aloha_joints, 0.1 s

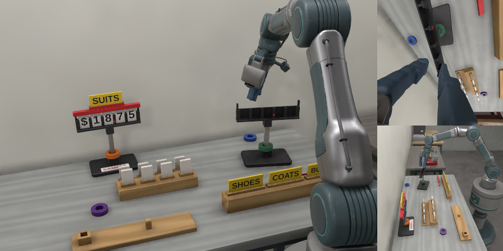R joints 27 31 77 14 61 -66, 646 -256 260, 27 10 -96, -55 83 -7, 27. Torso joints 124. Base. Camera -397 604 747, 79 -46 -40, -52 -86 -4
[0.472, 0.545, 1.335, 0.239, 1.072, -1.156, 0.30, 0.124, 0.000, 0.000, 0.000]

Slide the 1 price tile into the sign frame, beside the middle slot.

[0.420, 0.491, 1.448, 0.215, 0.915, -0.926, 0.30, 0.124, 0.000, 0.000, 0.000]
